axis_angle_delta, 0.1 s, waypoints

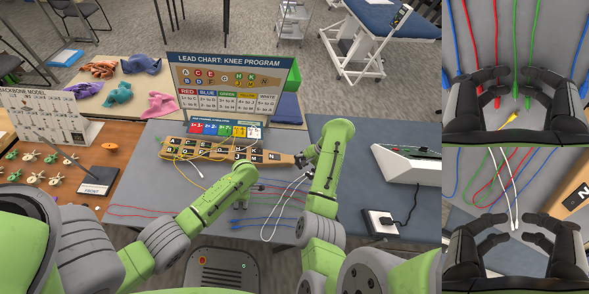R 492 -311 871, 0 0 -100, 79 62 0, 20, tips 19 -18 131, 18 18 130, -18 18 130, -18 -17 130. L 377 -44 757, 0 -1 -100, -100 -9 0, 14, tips 19 15 131, 18 -15 130, -18 -15 130, -18 15 130. Base. Camera 104 7 1539, 57 6 -82, 11 -99 0

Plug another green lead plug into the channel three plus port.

right position: 0.0 0.0 0.0; rotation: -0.01 -0.33 -0.94 0.8; gripper: 1.9; thumb: 0.0 0.0 0.0; index: 0.0 0.0 0.0; middle: 0.0 0.0 0.0; ring: 0.0 0.0 0.0
left position: 0.0 0.0 -0.2; rotation: -0.98 -0.20 0.06 0.2; gripper: 0.4; thumb: 0.0 -0.5 0.0; index: 0.0 0.7 0.0; middle: 0.0 0.6 0.0; ring: 0.0 -0.6 0.0
base: 0.0 0.0 0.0
